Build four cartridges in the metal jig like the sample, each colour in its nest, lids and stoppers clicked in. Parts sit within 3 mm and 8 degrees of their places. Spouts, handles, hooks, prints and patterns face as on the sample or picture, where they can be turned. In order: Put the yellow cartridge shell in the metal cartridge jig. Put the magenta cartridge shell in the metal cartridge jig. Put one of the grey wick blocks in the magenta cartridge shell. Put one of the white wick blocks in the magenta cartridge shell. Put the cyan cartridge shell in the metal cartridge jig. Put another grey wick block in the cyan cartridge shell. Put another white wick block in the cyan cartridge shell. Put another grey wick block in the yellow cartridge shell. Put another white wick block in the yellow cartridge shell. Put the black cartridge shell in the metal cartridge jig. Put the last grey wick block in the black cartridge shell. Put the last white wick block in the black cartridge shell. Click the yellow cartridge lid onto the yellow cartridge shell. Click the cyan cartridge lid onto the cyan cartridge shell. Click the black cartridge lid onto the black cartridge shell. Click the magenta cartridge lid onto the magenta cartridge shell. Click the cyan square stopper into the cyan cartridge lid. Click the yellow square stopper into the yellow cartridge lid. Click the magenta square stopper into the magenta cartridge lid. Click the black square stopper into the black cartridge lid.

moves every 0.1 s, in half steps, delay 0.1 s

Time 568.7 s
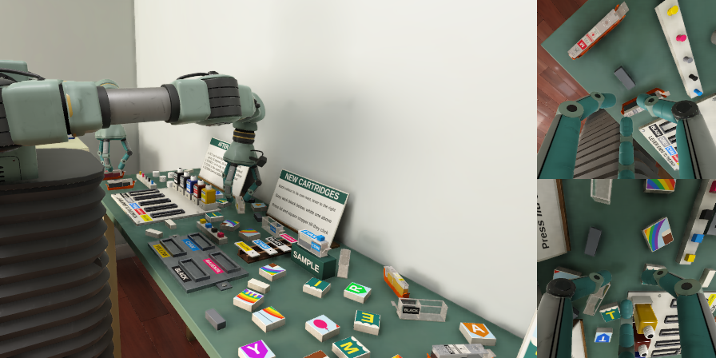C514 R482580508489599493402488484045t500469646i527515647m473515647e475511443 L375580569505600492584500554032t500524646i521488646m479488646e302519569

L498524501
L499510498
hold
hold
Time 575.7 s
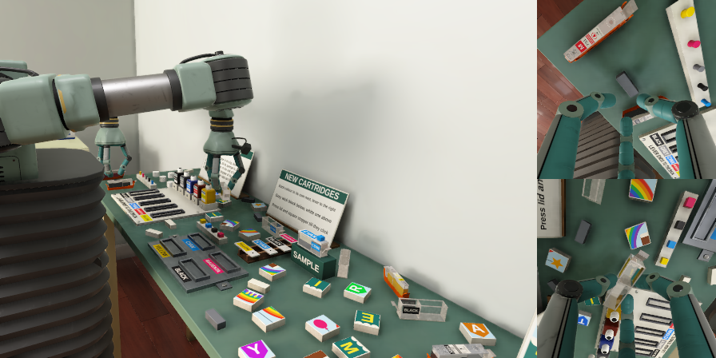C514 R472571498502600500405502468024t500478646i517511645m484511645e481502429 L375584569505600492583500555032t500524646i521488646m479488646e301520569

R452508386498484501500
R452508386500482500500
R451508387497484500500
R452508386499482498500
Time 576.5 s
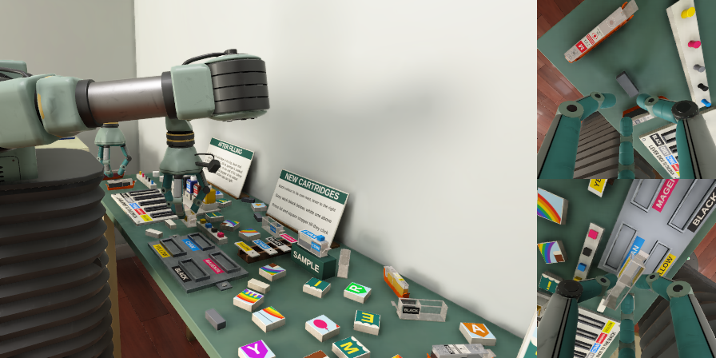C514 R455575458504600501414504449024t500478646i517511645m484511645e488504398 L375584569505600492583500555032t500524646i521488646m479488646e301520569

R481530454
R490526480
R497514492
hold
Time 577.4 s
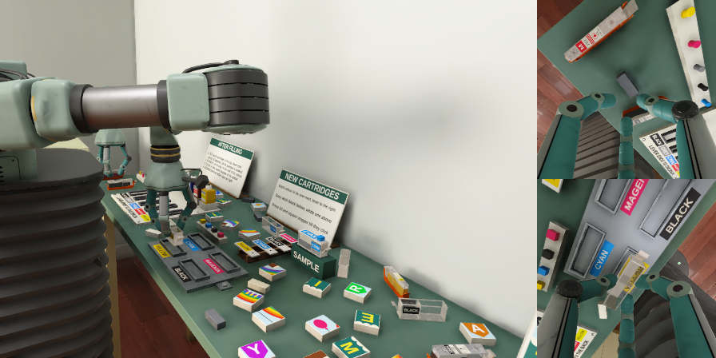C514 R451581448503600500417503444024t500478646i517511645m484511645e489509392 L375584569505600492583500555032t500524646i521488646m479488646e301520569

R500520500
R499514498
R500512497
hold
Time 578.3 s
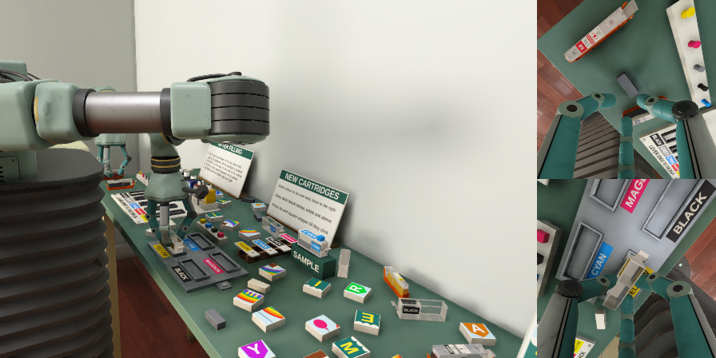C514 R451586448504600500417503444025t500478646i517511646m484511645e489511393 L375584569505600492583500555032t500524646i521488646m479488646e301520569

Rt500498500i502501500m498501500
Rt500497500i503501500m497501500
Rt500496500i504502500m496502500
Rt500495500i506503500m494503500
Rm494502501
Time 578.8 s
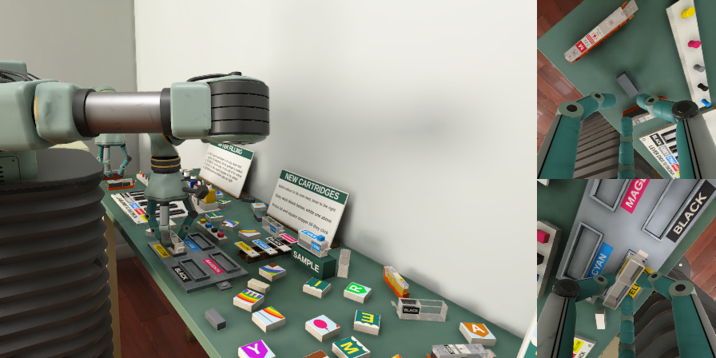C514 R451586448504600500417503444031t500474646i520512646m481512645e489511393 L375584569505600492583500555032t500524646i521488646m479488646e301520569

Ri504502500
Ri502501501m497501501
R498494497i502500501
R498476497
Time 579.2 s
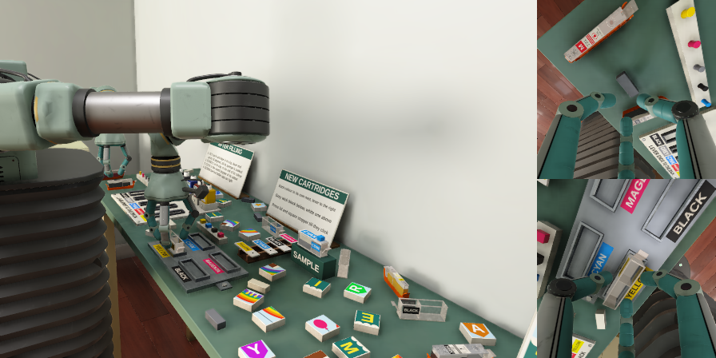C514 R451586448504600500417503444042t500471646i525515646m475514646e489511393 L375584569505600492583500555032t500524646i521488646m479488646e301520569

R500452497502498499500t500502500i499499500m501499500
R515430496500488500500i496497499m504498499
R529424496500478500500i498499500m501499500
R545444494501468502500t500502500i496498499m503498499
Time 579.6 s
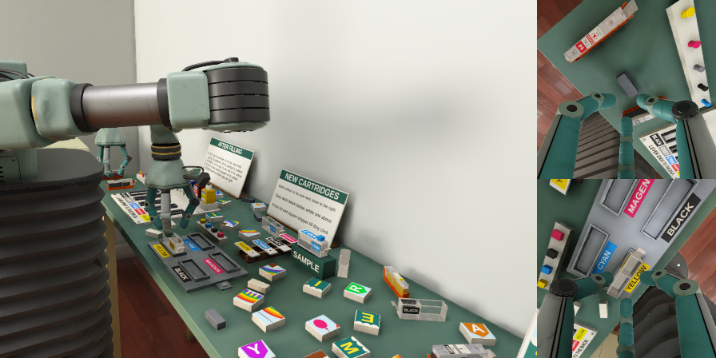C514 R452578448504600500419503441039t500472646i524514646m477513646e488507391 L375584569505600492583500555032t500524646i521488646m479488646e301520569

R557468492501462502500t500499500i501500500m499501500
R563488490500456500500t500500501m499501501
R566494491500454500500m499501501
R566494491500454500500
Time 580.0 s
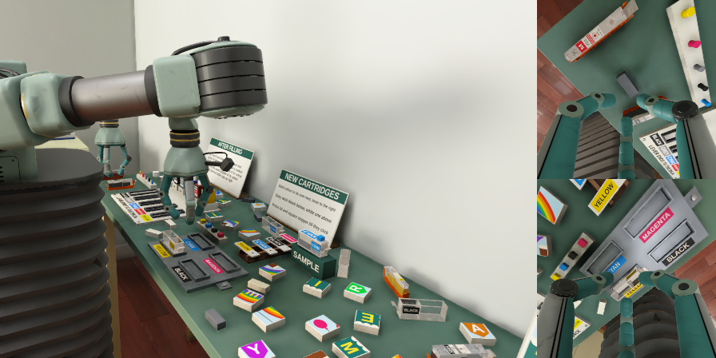C514 R463572447503600501436503423038t500472647i524513646m476514646e487501383 L375584569505600492583500555032t500524646i521488646m479488646e301520569

R566494491500454500500
R566494491500454500500e493486478
R564494492500454500500
R564494492500454500500
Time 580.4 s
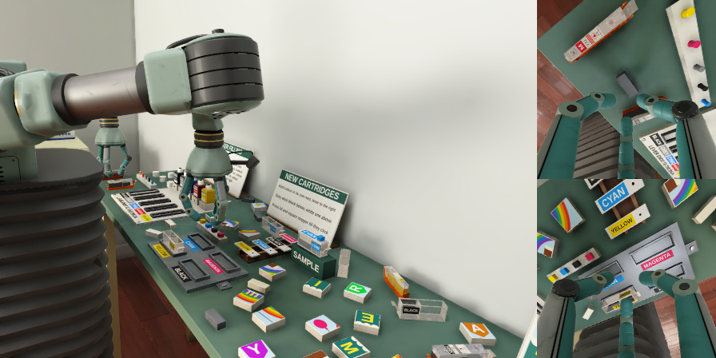C514 R475571446502600502460503408039t500473647i524513646m476514647e485499377 L375584569505600492583500555032t500524646i521488646m479488646e301520569

R564492492500454500500
R566494491500454500500
R564492492500454500500
R564494492499454498500
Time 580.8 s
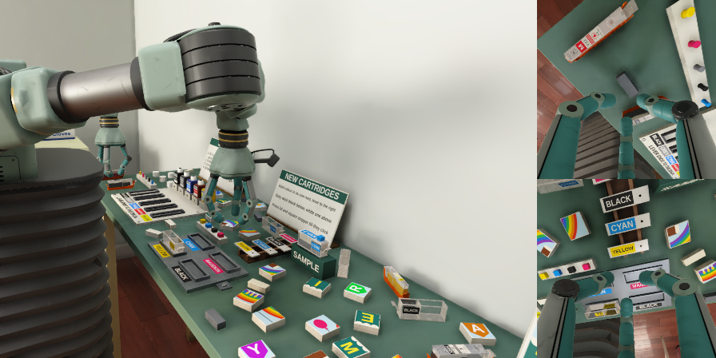C514 R488570445501600502491502400039t500473647i524513646m476514647e484497374 L375584569505600492583500555032t500524646i521488646m479488646e301520569

R564492492499454498500
R564492492500454500500
R564494489500456500500
R563494490500456500500
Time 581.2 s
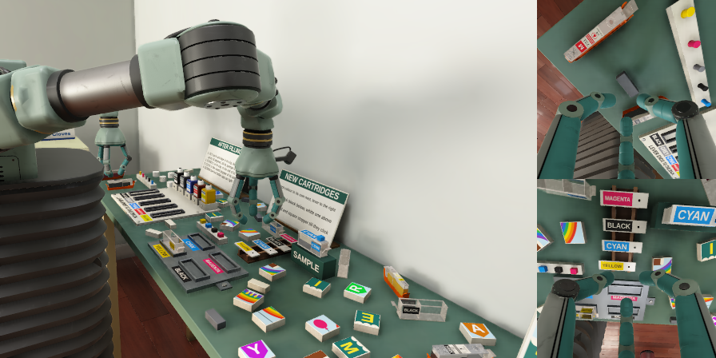C514 R498570444500600502516502401039t500473647i524513646m476514647e484496375 L375584569505600492583500555032t500524646i521488646m479488646e301520569

R564494492499454498500
R564492492499454498500
R564494492499454498500
R564494492500454500500
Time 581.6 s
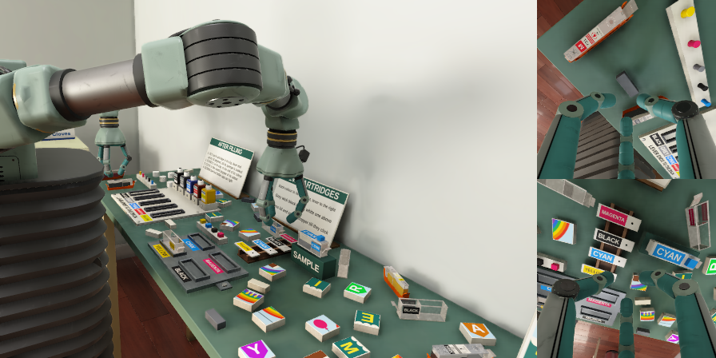C514 R510569443500600501543501410039t500473647i524513646m476514647e485496377 L375584569505600492583500555032t500524646i521488646m479488646e301520569

R564494492500454500500
R564492492500454500500
R563492490499454498500
R564492492499454498500
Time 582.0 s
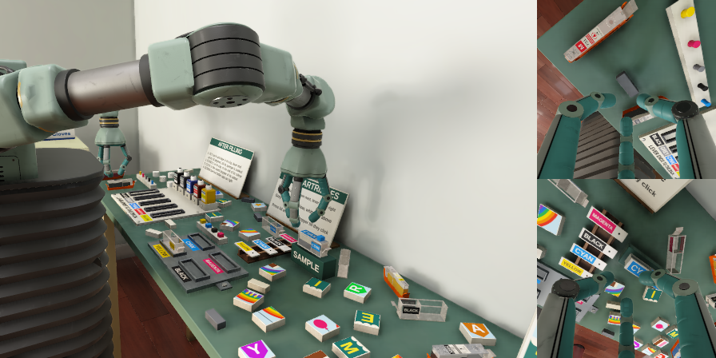C514 R522568442499600501566502425039t500473647i524513646m476514647e485496381 L375584569505600492583500555032t500524646i521488646m479488646e301520569

R564494492499454498500
R564494492500454500500
R563494490499454498500
R562496493499454498500
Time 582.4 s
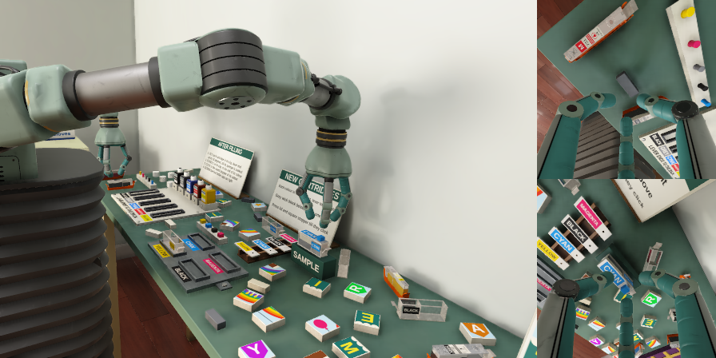C514 R534567441499600500585501447039t500473647i524513646m476514647e486497388 L375584569505600492583500555032t500524646i521488646m479488646e301520569

R560502493499456498500
R550526493502464499500
R535550494502474499500
R521562494499484498500
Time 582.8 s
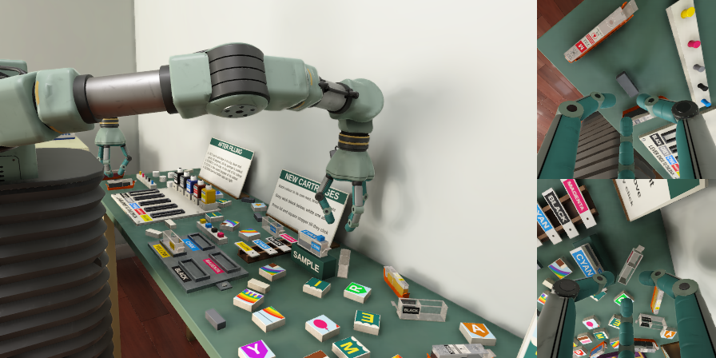C514 R544570440499600500595501470039t500473647i524513646m476514647e487501397 L375584569505600492583500555032t500524646i521488646m479488646e301520569

R508554497499492498500
R500532497
hold
R498500497
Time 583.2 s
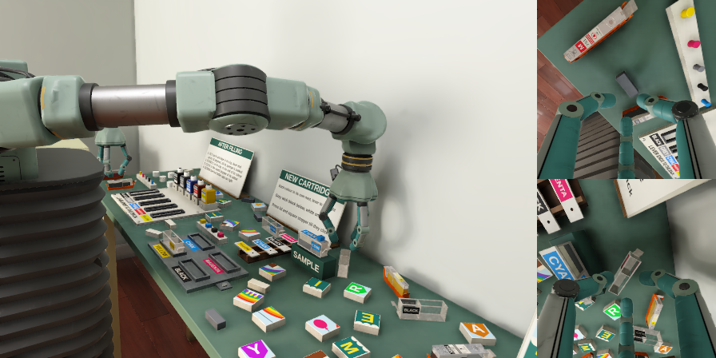C514 R546579439500600500597500475039t500473647i524513646m476514647e488508400 L375584569505600492583500555032t500524646i521488646m479488646e301520569

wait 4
R496498498
hold
R496498498
hold
hold
R500510500t500497500i502502501m497501500
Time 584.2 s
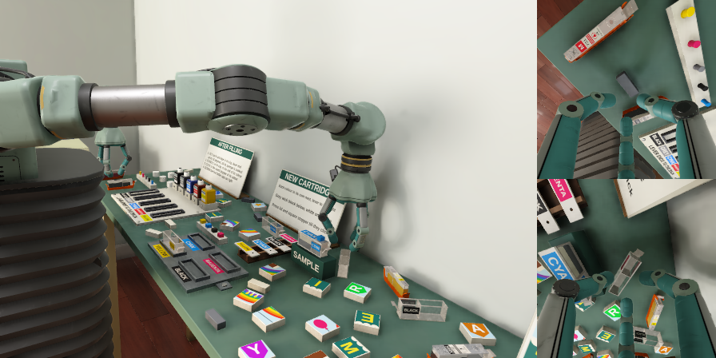C514 R546579439500600500597500475039t500473647i524513646m476514647e488508400 L375584569505600492583500555032t500524646i521488646m479488646e301520569

R503524500
R504534502i502502500
R503534500500502500500m499501500
R502530499
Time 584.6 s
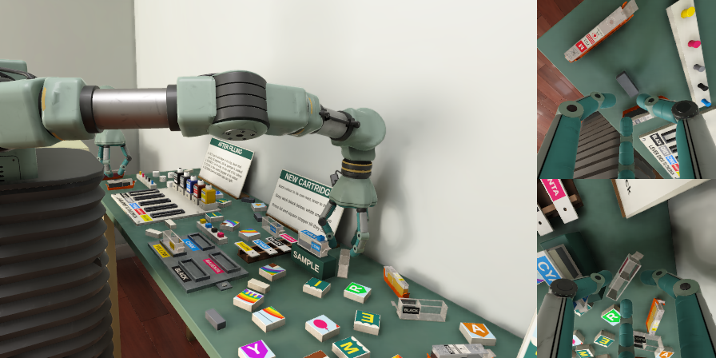C514 R547583440500600499597500475044t500470647i526515647m474515647e488511402 L375584569505600492583500555032t500524646i521488646m479488646e301520569

R499524498
R498516497
R496508498
hold
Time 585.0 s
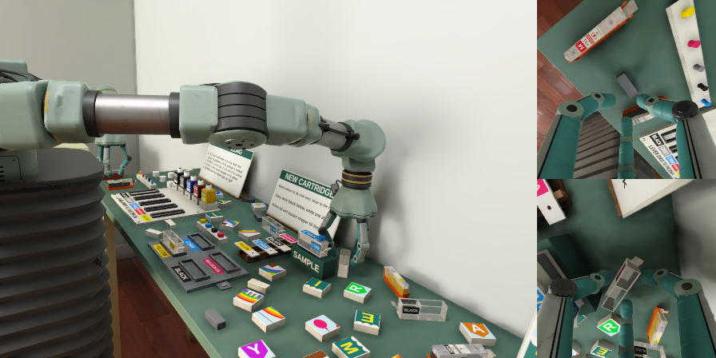C514 R547588440500600499596500474044t500470647i526515646m474515647e489514403 L375584569505600492583500555032t500524646i521488646m479488646e301520569

hold
R498498497
Rt500506500i496498500m504497500
hold
Rt500506500i496498500m504498500
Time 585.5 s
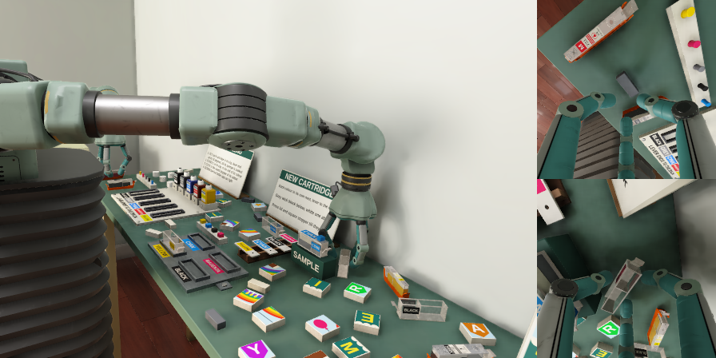C514 R547588440500600499597500474040t500473647i525515646m475514647e489515403 L375584569505600492583500555032t500524646i521488646m479488646e301520569

Rt500504500i496498500m505498500
Ri496498500m504498500
Rt500504499i497498499m504498499
Rt500507497i493496497m508495496
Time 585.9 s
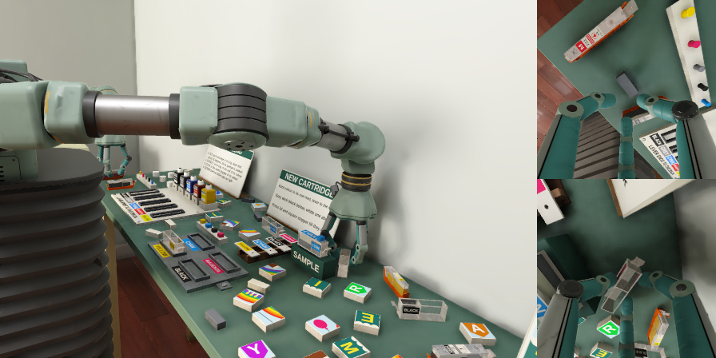C514 R547588440500600499596500474031t500477647i521512647m479512647e489515403 L375584569505600492583500555032t500524646i521488646m479488646e301520569

Rt500509496i492495496m509494495
R499492498t500507497i494496497m507495497
R499484498t500507497i494495497m507495497
R497472500t500509497i492494497m508494497
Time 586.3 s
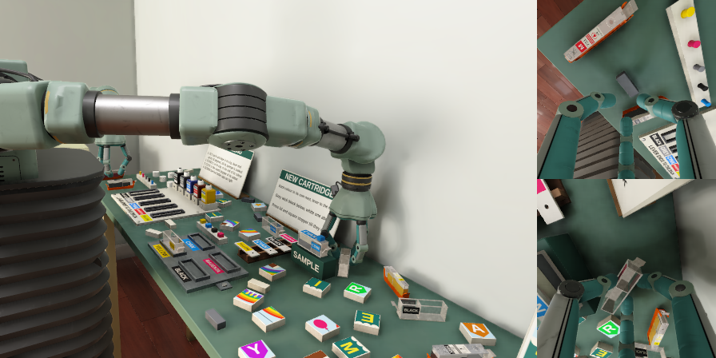C514 R547588440500600499596500474027t500479646i519512645m481512646e489515403 L375584569505600492583500555032t500524646i521488646m479488646e301520569

R496460498
R495456496m509494496
R496458495t500508497i493495497m508495496
R498470497t500506498i495496498m506496498
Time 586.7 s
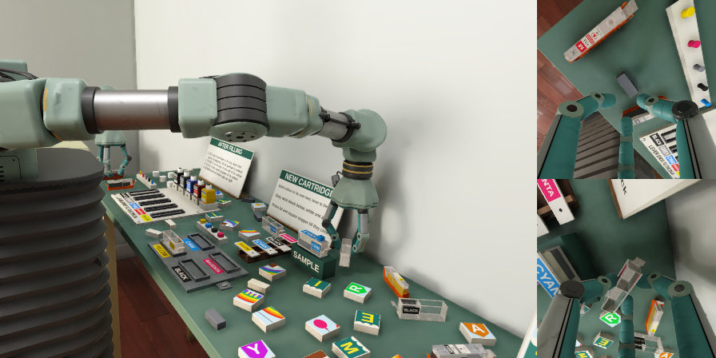C514 R547581440500600500597500474026t500479647i518511646m482512646e488511403 L375584569505600492583500555032t500524646i521488646m479488646e301520569

Rt500504498i497497498m503497498
Ri498498499m502497499
R496498498t500503499i499499500m501498500
Ri498498499m502497499
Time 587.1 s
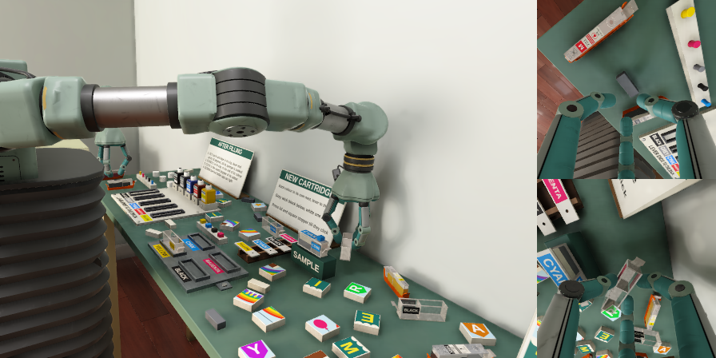C514 R547579440500600499597500474027t500479646i519512646m481512646e488509403 L375584569505600492583500555032t500524646i521488646m479488646e301520569

Rt500505498i496497498m504496498
Rt500505498i497497498
R498484497t500504499i498498499m502497499
R498462497m503497499
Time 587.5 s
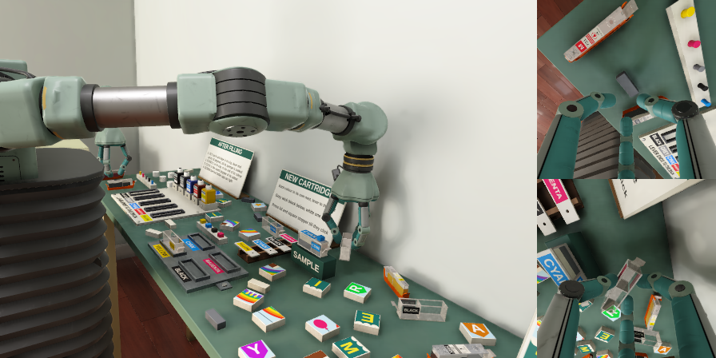C514 R547579440500600499597500474027t500479647i518512645m481512646e488509403 L375584569505600492583500555032t500524646i521488646m479488646e301520569

R493436498502504499500t500505498i497497499
R486418498500510500500t500505498i498497499
R476424495500520500500t500504499i499498500m502498499
R465450494500532500500t500503499i500498500m501498499
